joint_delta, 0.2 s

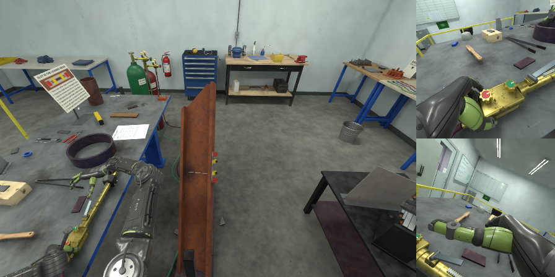R joints 99 47 -123 61 8 48 95, 623 -241 1046, 14 54 -83, 58 64 51, 78, tips 115 6 67, 21 100 125, 4 99 125, -12 100 122, -29 100 105. L joints 80 3 -104 105 34 -95 153, 452 -84 936, 29 -36 -89, -80 -60 -1, 39, tips 16 -11 125, 15 -86 125, 7 -45 63, -10 -43 56, -22 -42 51. Torso joints 466. Base. Camera -227 -251 1812, 54 -58 -61, -73 -68 0

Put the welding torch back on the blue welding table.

R501501500502500499500499t500500500i500500500m500500500r500500500l500500500 L505501501502503503497485t500464491i504536492 B500500500
